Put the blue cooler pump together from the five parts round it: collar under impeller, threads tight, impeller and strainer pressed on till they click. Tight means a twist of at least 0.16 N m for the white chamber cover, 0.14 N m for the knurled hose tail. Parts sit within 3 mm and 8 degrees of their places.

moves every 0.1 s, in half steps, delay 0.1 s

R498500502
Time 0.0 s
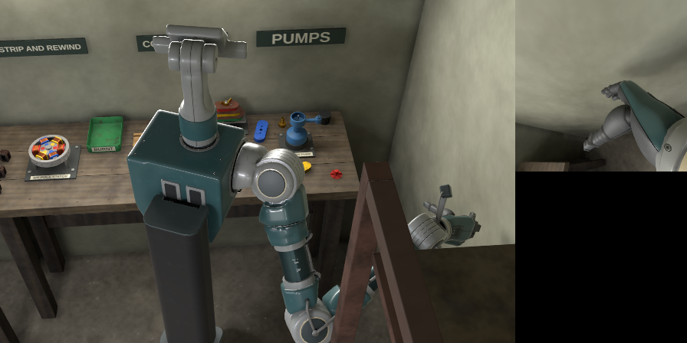C547 R627804503505551586597520483096t515488623i521606624m504606625r487607622l472604602e533811429

hold
Ri501500500r500489501l500498501
R498498500i502500500m501500500r500458494l502476507
Rm502500500r502436467l506446496
Rm502500500r503448447l507438468
Ri501500500r502475456l504461454
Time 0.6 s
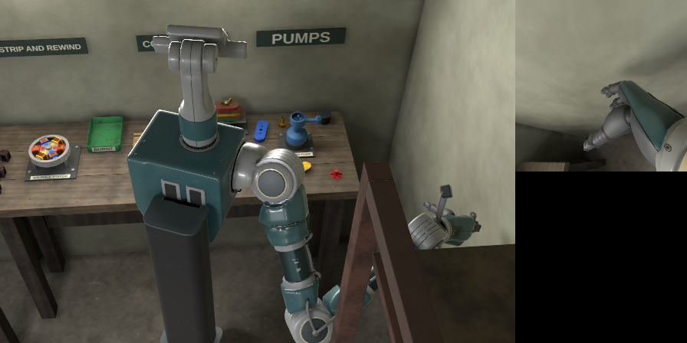C547 R627804503505551586597520483096t515488623i523605624m505606625r488564615l474579609e533811429

Rl502488462
hold
Ri500498501r500501495l501500494
R493494513498498498500t500506501i500491501m500494500
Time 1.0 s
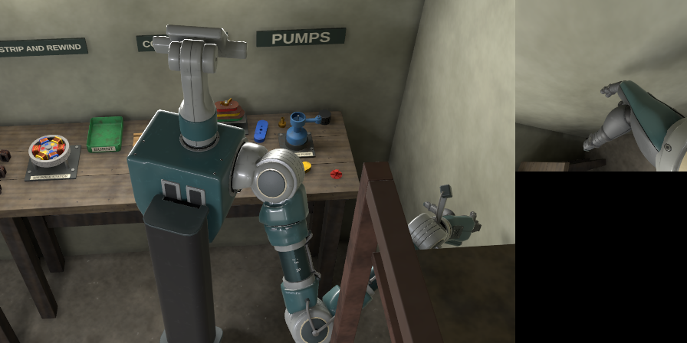C547 R627804503505551586597520483096t515488623i524605624m506606625r490539571l479539561e533811429

R485488530494494499500t500511501i500486501m500488500
R475478551488486497500t500512501i500488500m500488500
R469470571483478494500t500513500i500490499m500488500
R464462584477470490500t500513500i500489500m500488500
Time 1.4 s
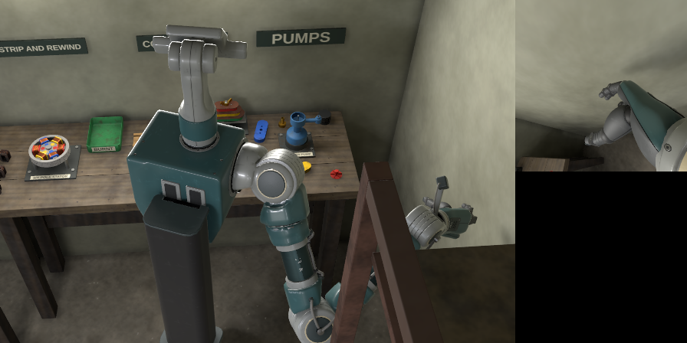C547 R623801510500556583598517488079t515499624i523591625m506595625r490540567l479539560e540809430

R461460588473466489500t500513500i500488500m500488500
R461460588472464485500t500513500i500487500m500488500
R461462588472462483500t500511500i500488500m500488500
R460462586474460479500t500510500i500489500m500488500
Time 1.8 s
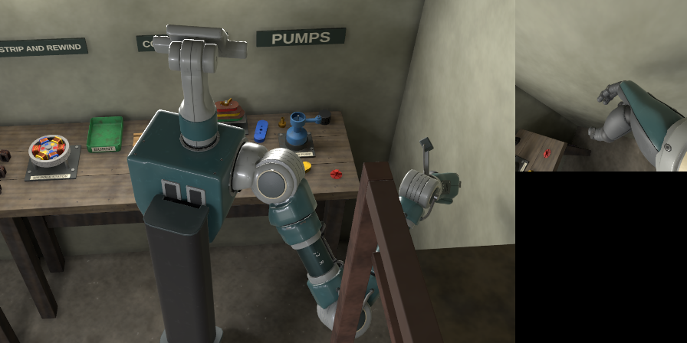C547 R616795526489570571599509507052t515513624i523578625m506582625r490540567l479539560e554803432

R460464584474458477500t500509500i500495500m500489500e595430527
R460464580475458474500t500504500i500496500m500495500e592422531
R460464580479456472500t500503500m500497500e586418536
R460464580483456470500t500499500i500499500
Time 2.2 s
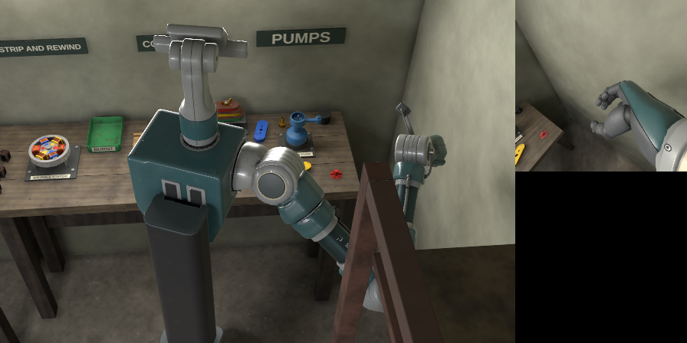C547 R608788543484584551594497535030t515524624i523569625m506569625r490540567l479539560e575789438

R460464580485458467500t501508498i500496499m500495498r500500498l500501499
R458464579486458465500t500502500i501500500m500499500r500500499l500501500
R456466579490456465500t500507499i500497499m500497499r500500499
R462472566495464470500t501511498i499495499m500495499r500500497l500500498
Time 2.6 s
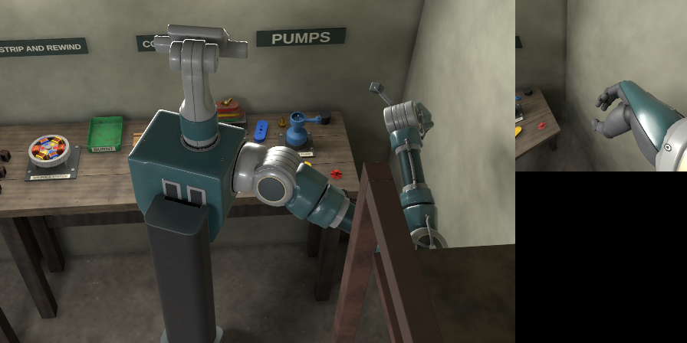C547 R600781559491593535575483563022t516528623i524566625m506565624r490540566l479539559e591768448

R474478545498476480500t500498500i500501500m500502500r500500501l500499500e523410526
R481484530501484488500i500503501r500500501e508476523
R483486528501484490500t499492502e503530528
R481490530501484490500e499552534
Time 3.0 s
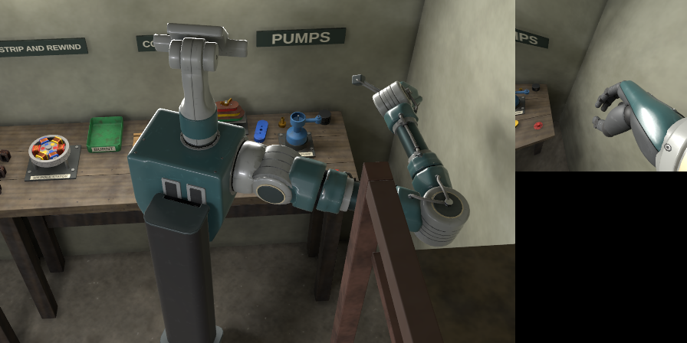C547 R595777570501595531556474578024t515528624i524566625m506567625r490540566l478539559e597752456

R481488530501486488500
R472482545500480482500
R462472564501468474500
R452466581505462469500
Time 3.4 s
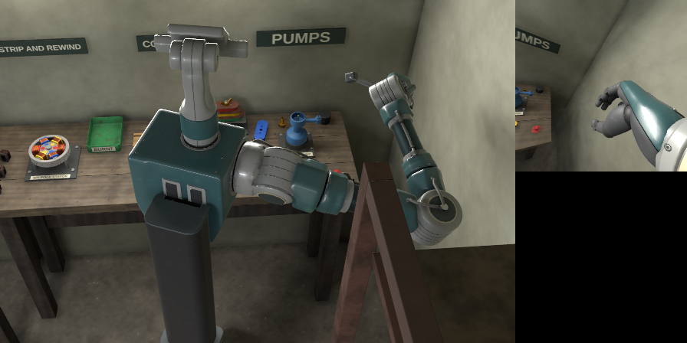C547 R592775576506595531545470584026t515526625i524567625m506568625r490540566l478539559e596761463

R450466585507464469500
R452466583509468473500
R456468579510472477500
R461474568507480485500
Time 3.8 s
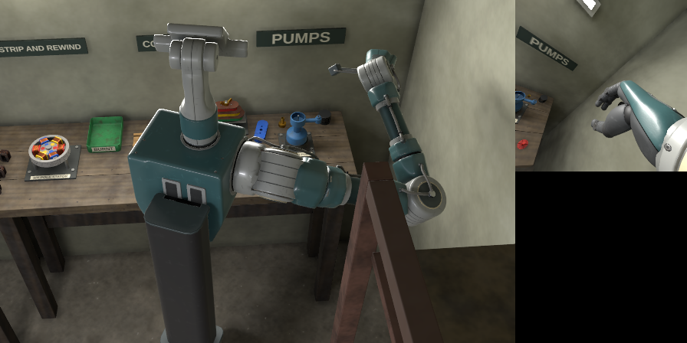C547 R583768595517591538515460590026t515526625i524567625m506568625r490540566l478539559e594770483

R469480551503490492500
R481488530
R491496511502500500500
hold
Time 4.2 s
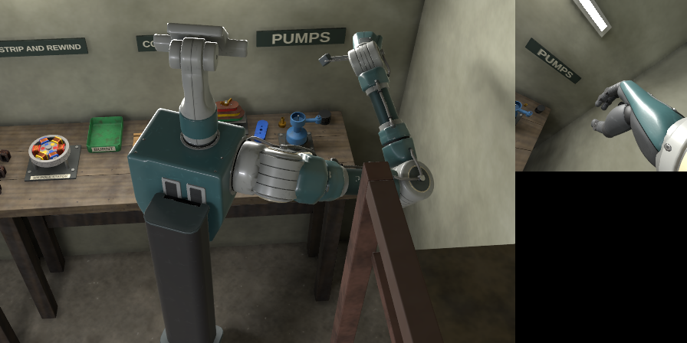C547 R578764607520589542503457590026t515526625i524567625m506568625r490540566l478539559e590772496

hold
R496498496
hold
hold
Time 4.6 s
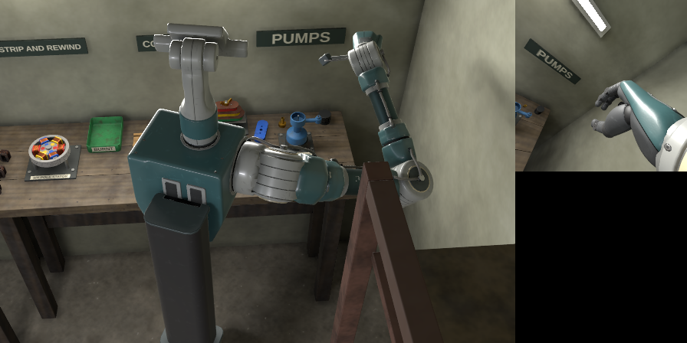C547 R578764607520588542504456590026t515526625i524567625m506568625r490540566l478539559e590772496

R496504498e502506498
R498514498e502514498
R498524498e502524498
R498532498e500534498
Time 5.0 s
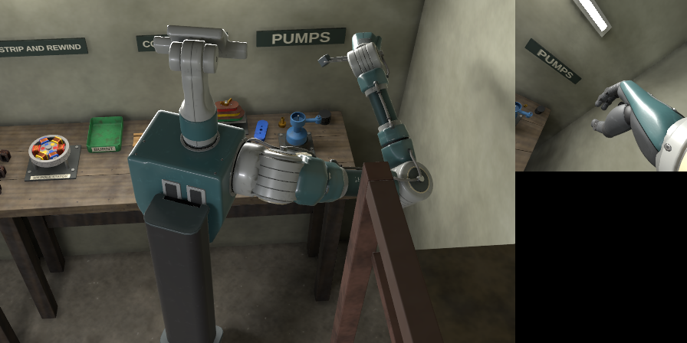C547 R578766607520588542504456590026t515526625i524567625m506568625r490540566l478539559e590774496

R496540498e500540498
R496546498e500544496
R496548498e500546496
R496546498e500546496
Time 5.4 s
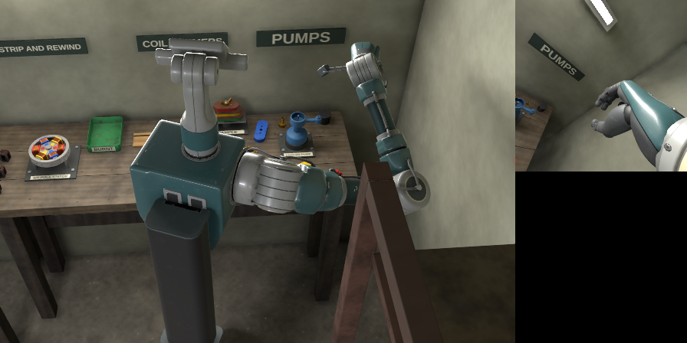C547 R578775607520588542504456590026t515526625i524567625m506568625r490540566l478539559e590783495

R496542498e500542498
R496536498e502540498
R496538498e502542500
R498540498e500544500
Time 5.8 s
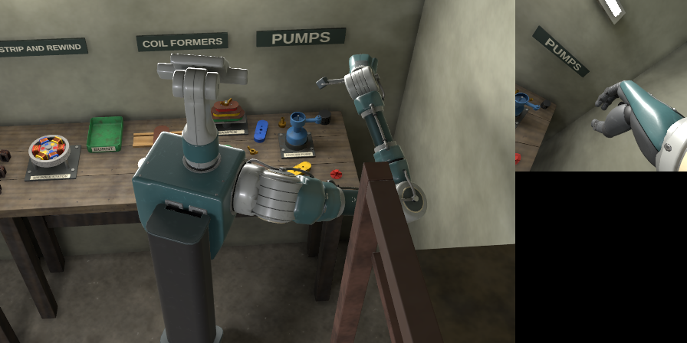C547 R577784607520588542504456590026t515526625i524567625m506568625r490540566l478539559e590792495

R498544498e500544498
R498540498e500542498
R496538498e500540498
R496534498e500536500
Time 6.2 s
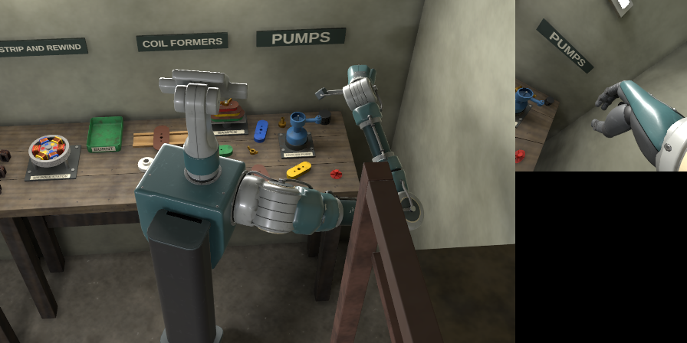C547 R578793607520588542504456590026t515526625i524567625m506568625r490540566l478539559e590801495

R496534498e502536498
R498536498e502538500
R498544498e500544498
R496540498e500542500
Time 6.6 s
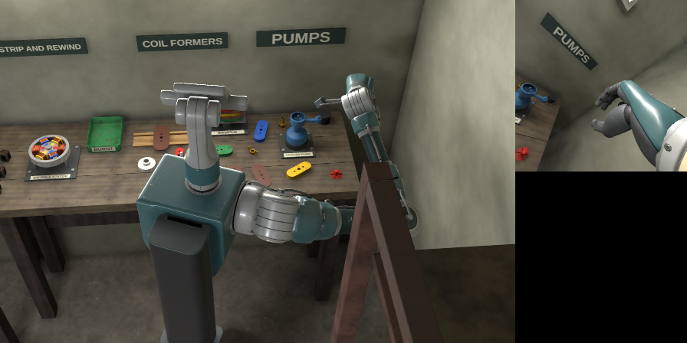C547 R578800607520588542504456590026t515526625i524567625m506568625r490540566l478539559e590807495

R496538498e500542500
R496538498e500542500
R498542498e500542498
R498540498e500540498
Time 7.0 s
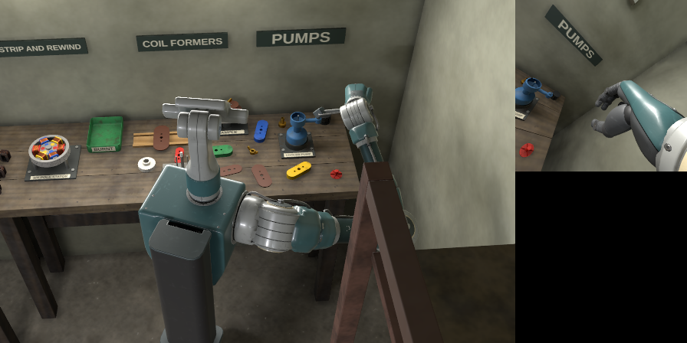C547 R577810607520588542504456590026t515526625i524567625m506568625r490540566l478539559e590818495

R498538498e500540498
R496536498e500538500
R496536498e502538500
R496540498e502542500
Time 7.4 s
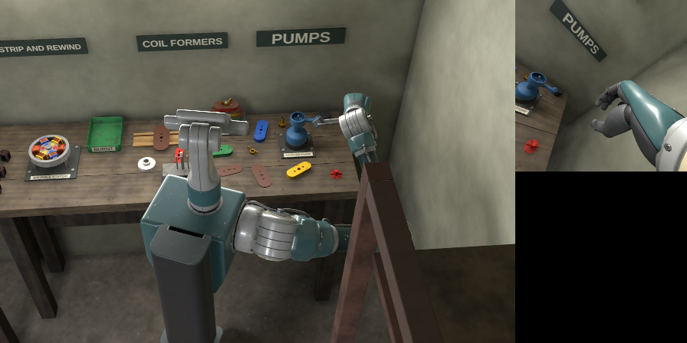C547 R577819607520588542504456590026t515526625i524567625m506568625r490540566l478539559e590827495

R498542498e500546500
R498538500e500544502
R498528500e500538504
R496518498e500526502
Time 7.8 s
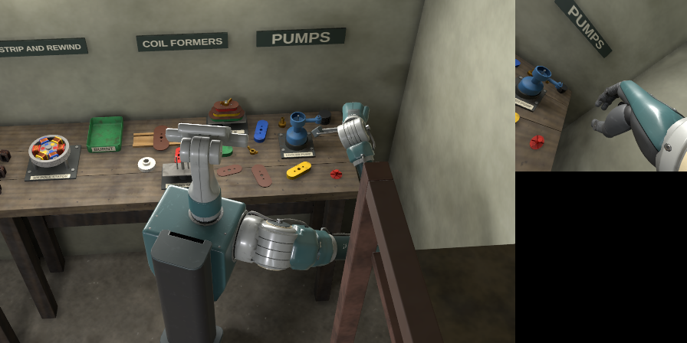C547 R578827607520588542504456590026t515526625i524567625m506568625r490540566l478539559e590835496

R496510498e500512500
hold
hold
hold
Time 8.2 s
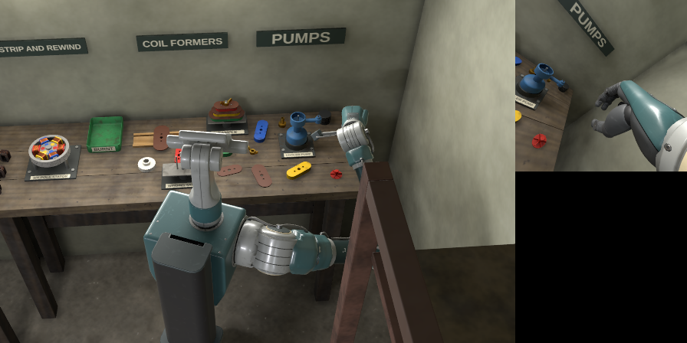C547 R577829607520588542504456590026t515526625i524567625m506568625r490540566l478539559e590837496

B502500502
B509498506
B520496513
B531495520
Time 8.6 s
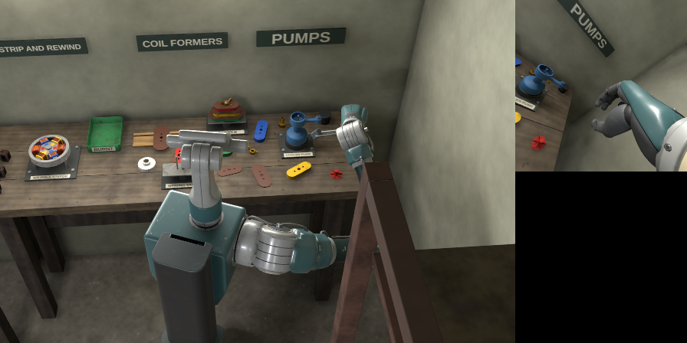C547 R577829611519588543502456590026t515526625i524567625m506568625r490540566l478539559e592837501

B540494526
B546493529
B550492532
R498498496 B551492533
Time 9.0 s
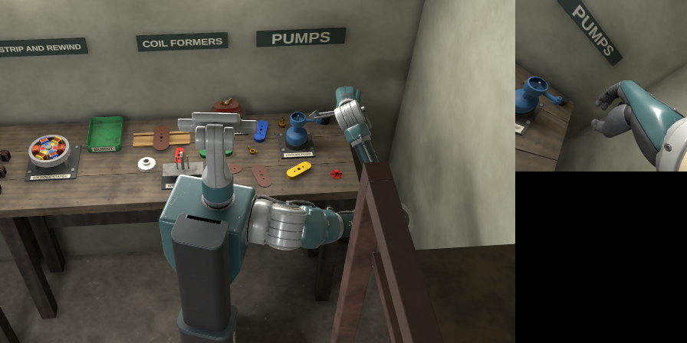C547 R574829633516588544496456590026t515526625i524567625m506568625r490540566l478539559e595837520

B551492533
B548492531
B542493528
B534495523
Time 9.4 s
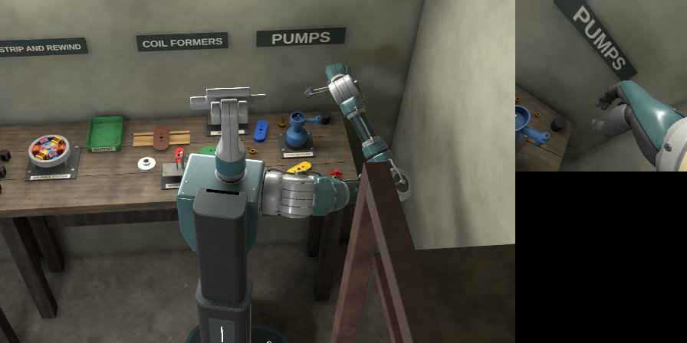C547 R568829662512588545487456589026t515526625i524567625m506568625r490540566l478539559e600837551

B525496516
B515498510
hold
hold
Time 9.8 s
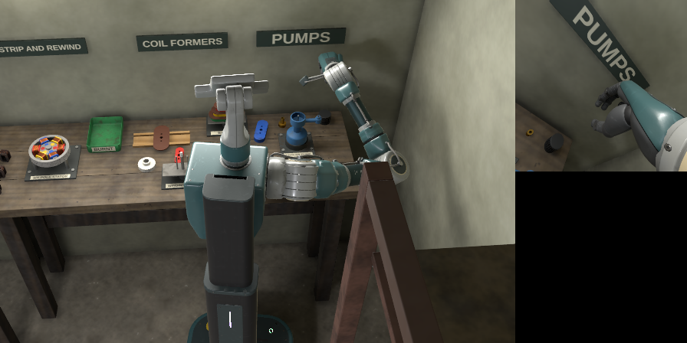C547 R563829674510588546483456588026t515526625i524567625m506568625r490540566l478539559e601837568

hold
hold
hold
hold
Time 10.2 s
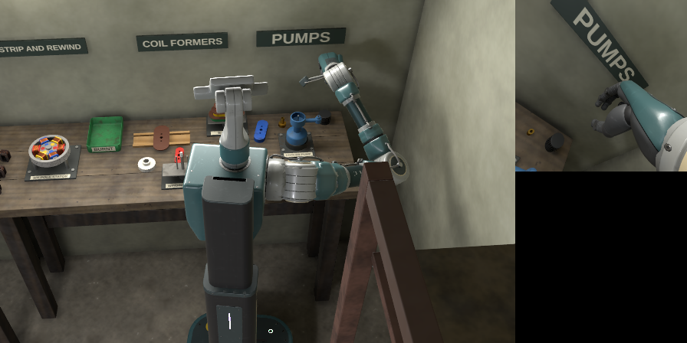C547 R563829673510588546484456588026t515526625i524567625m506568625r490540566l478539559e600837568

hold
hold
hold
hold
R492514501496500499500
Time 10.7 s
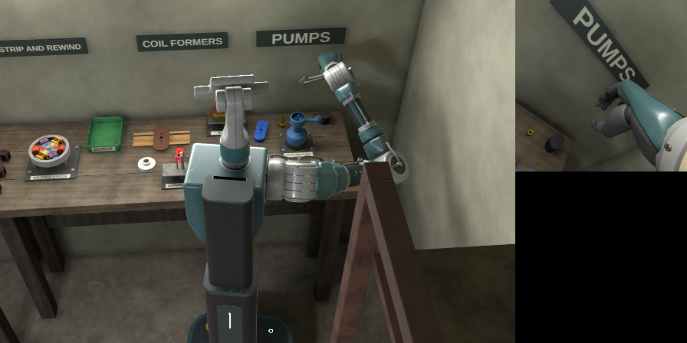C547 R563829674510588546483456588026t515526625i524567625m506568625r490540566l478539559e600837568

R484534502492500501500
R475556505485500504500
R473570507477500505500
R468580510471498506500
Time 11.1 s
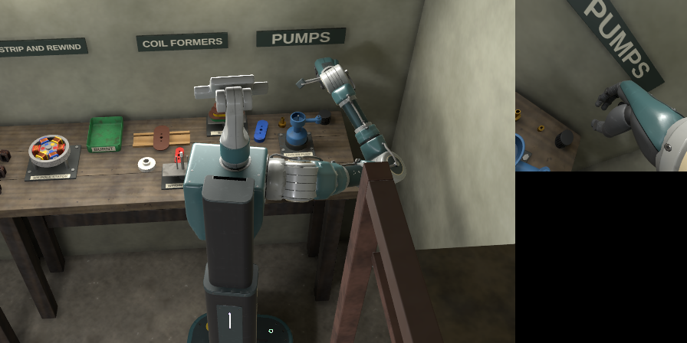C547 R560838674508592538484463592026t515526625i524567625m506568625r490540566l478539559e599839570

R467584510465498506500
R467588510463498505500
R468588510465500508500
R471586508471500506500
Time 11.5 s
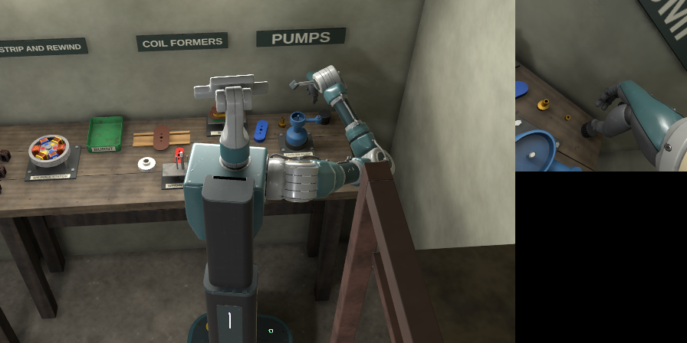C547 R553857676503599514484487598026t515526625i524567625m506568625r490540566l478539559e592842577

R475578507477500503500
R482564502488500502500
R488546500496500501500
R494524497
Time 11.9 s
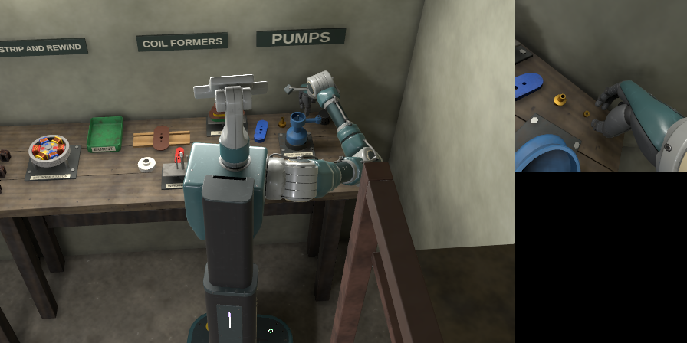C547 R549873677500600500485500599026t515526625i524567625m506568625r490540566l478539559e586847581

hold
R498498500
hold
R498500500
R495514505
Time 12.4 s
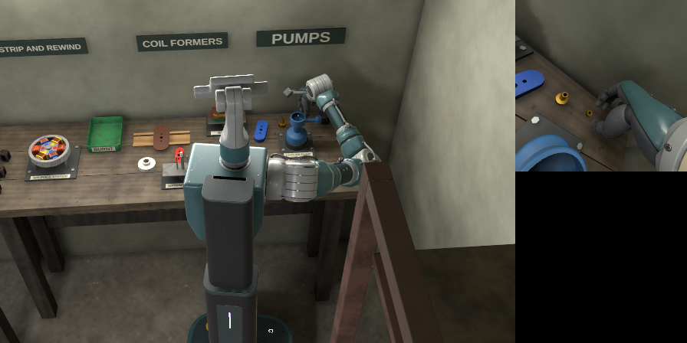C547 R549874677500600500484500599026t515526625i524567625m506568625r490540566l478539559e586848580

R493532511
R493544511
R495546505
R498540502
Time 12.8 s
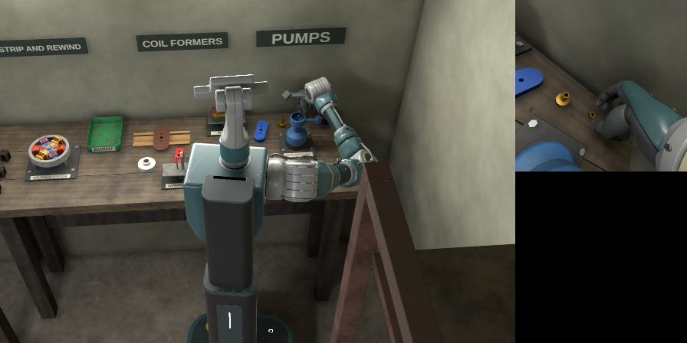C547 R548880679500600500484500599026t515526625i524567625m506568625r490540566l478539559e584849581

R498528500
R498514498
hold
hold
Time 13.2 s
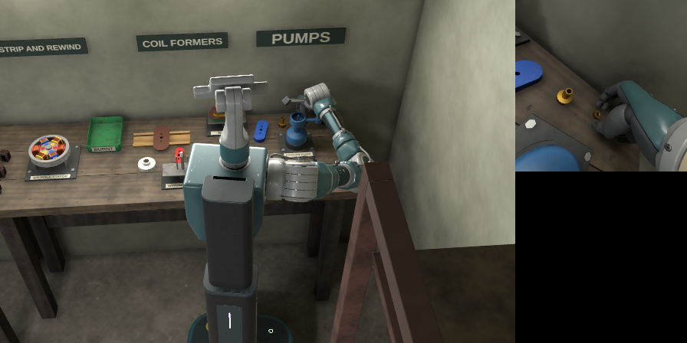C547 R548885680500600500484500599026t515526625i524567625m506568625r490540566l478539559e582851580

R496506498
R496502498t500504500i500497500m500498501
Rt500506500i500495500m500496501
R496502498i500495500m500496500
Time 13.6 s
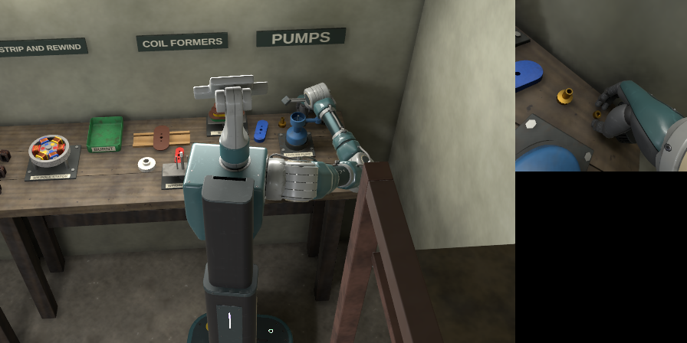C547 R548885680500600500484500599024t514527625i524565625m506566626r490540566l478539559e582851581

Rt501507500i500495500m500494500
Rt501507500i500495500m500494500
Ri500495500
Rt501508499i500494500m500494500
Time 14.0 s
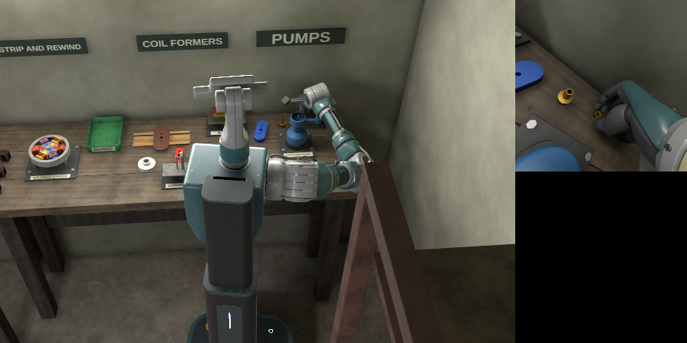C547 R548885680500600500484500599012t515532625i524558626m506559626r490540566l478539559e582851581

Rt500509499i500494500m500494500
Rt500505499i500494500m500494500
Rt501507498i499498499m500498499
Rt501512496i499497498m500497497r500500498l501501499
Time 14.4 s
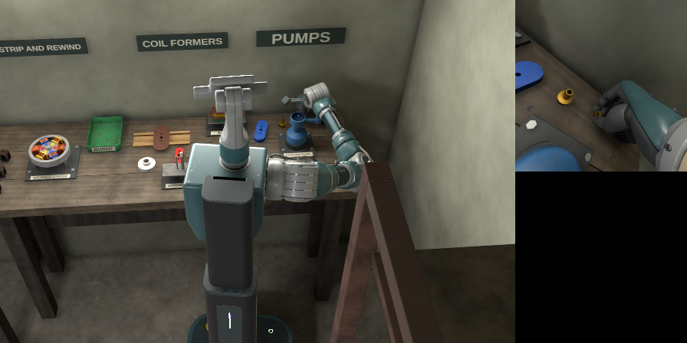C547 R548885680500600500484500599008t515532626i524554626m506556626r490540566l478539559e582851581

Rt502517494i498496497m500496496r500500497l501501497
Rt502515495
Ri499494498r500500497
Rt501512496m500494497r500500497l500500498
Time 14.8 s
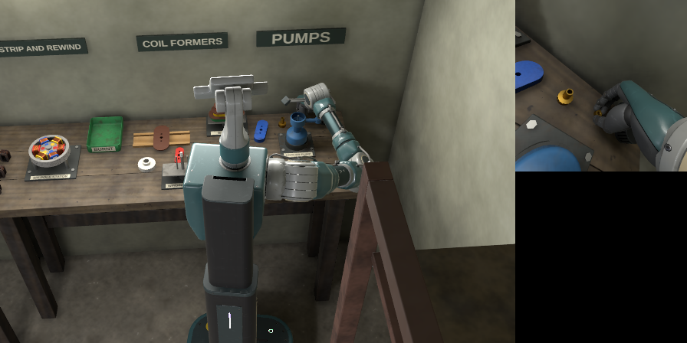C547 R548885680500600500484500599006t515535625i524556626m506557625r490540563l479540556e582851580

hold
Rr500500497l500501498
R499500496
R499484496r500501497l501501498
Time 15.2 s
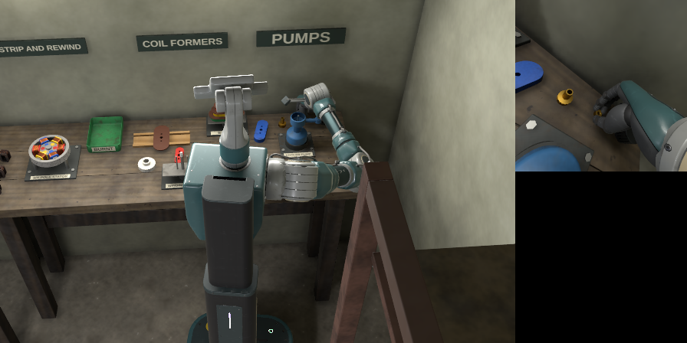C547 R548885680500600500484500599006t515535624i524556626m506557625r490540560l478540554e582851580

R497462494
R498430488r500501498l500501498
R497412479500498500500e519466506
R494400467e526462503
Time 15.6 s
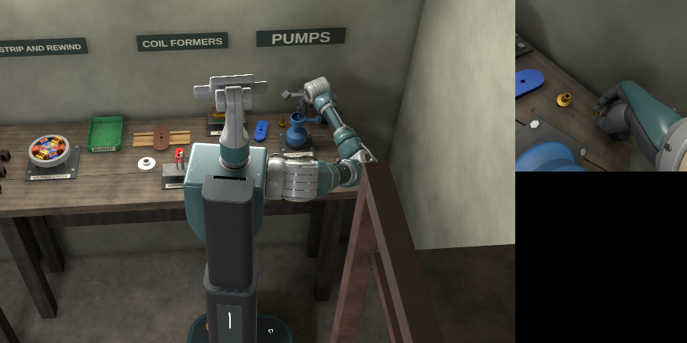C547 R547873678500600500484500599006t515535624i524556626m507557625r490541557l478542552e585847581

R494398453500498500500r500501499l500500499
R492402436500496500500
R491412426
R492430420i498493497r499501499
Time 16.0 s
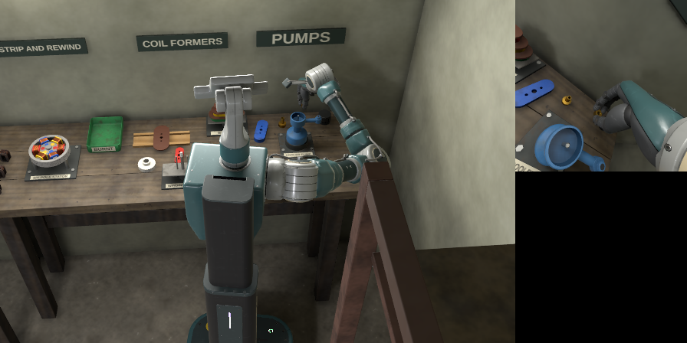C547 R546853666500600501482499598006t515535624i524556626m507557625r490542557l478542551e591841579

R492450422498498500500
R492480436
R493502457
R495508477
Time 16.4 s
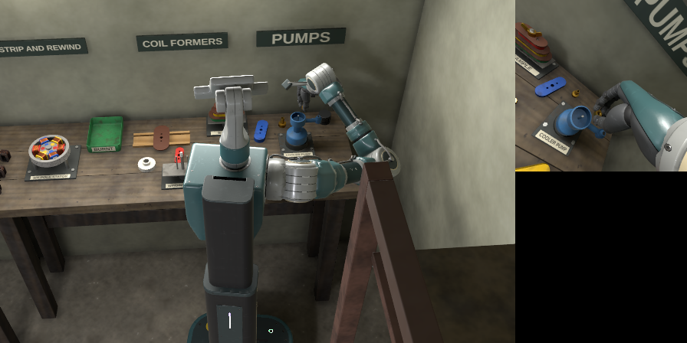C547 R545848653500600500481499598006t515535624i524555625m506557625r490543556l478542551e596839574

hold
hold
hold
hold
hold
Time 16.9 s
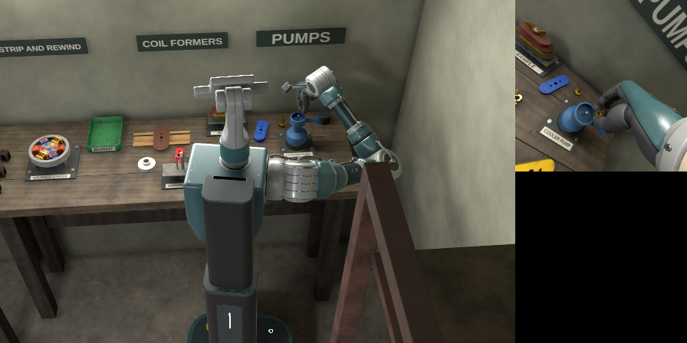C547 R545848652500600500481500598006t515535624i524555625m506557625r490543556l478542551e596840573

R496498498
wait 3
R485504492
R475510489
R475512489
R483512494
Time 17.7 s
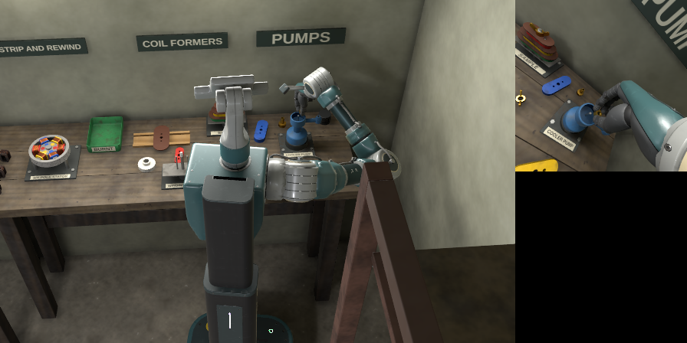C547 R542849651500600500481500598006t515535624i524555625m506557625r490543556l478542551e596840573

R489514495t502513496m499494498
R494514497
hold
hold
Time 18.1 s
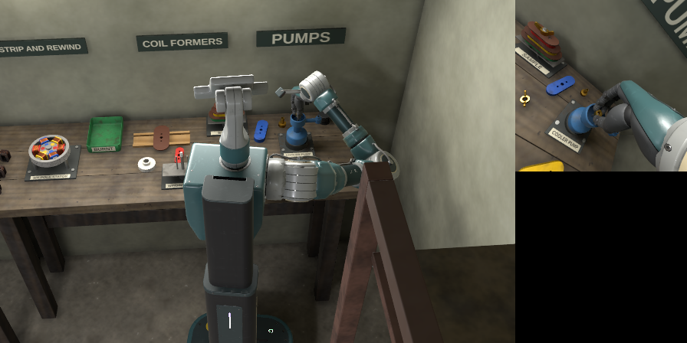C547 R540852650500600500481500598006t515535624i524555625m506557625r490543556l478542551e595842573

hold
R496502498
R498506498
R498510498
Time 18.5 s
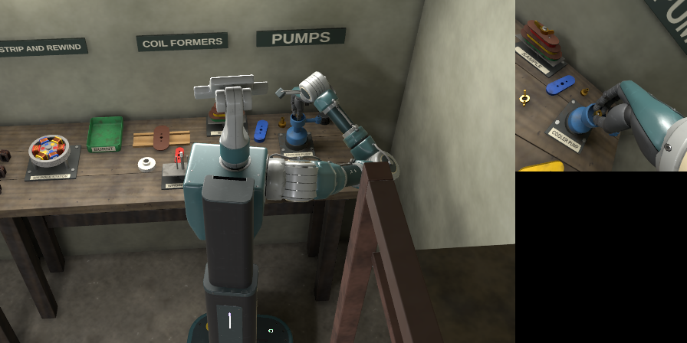C547 R540853650500600500481500598006t515535624i524555625m506557625r490543556l478542551e595842573

R496510498t502509497i499495498m500496498
Rt501503499i500498499m500499499
R496500498500498500500t500499500i500501500m500501500
Rt500499500m500501500
